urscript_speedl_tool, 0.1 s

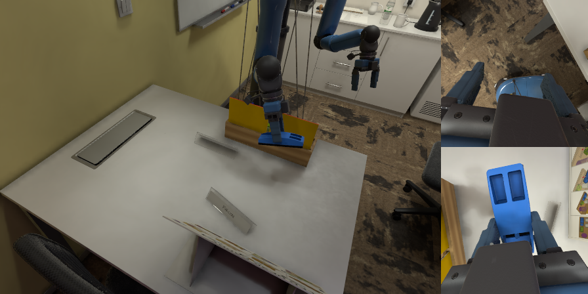R 216 582 686, 25 89 -37, -36 -27 -89, 52. L 687 623 1099, 11 93 -36, -96 0 -30, 94. Base. Camera 1144, 2 68 73, 100 -3 0

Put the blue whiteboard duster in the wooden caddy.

speedl(in_tool([0.191, -0.091, -0.158, -0.24, 0.27, -0.23]), a=5) # right
rq_move(141) # right
speedl(in_tool([0.000, 0.000, 0.000, 0.00, 0.00, 0.00]), a=5) # left
rq_move(0) # left
set_base([0.000, 0.000, 0.00])
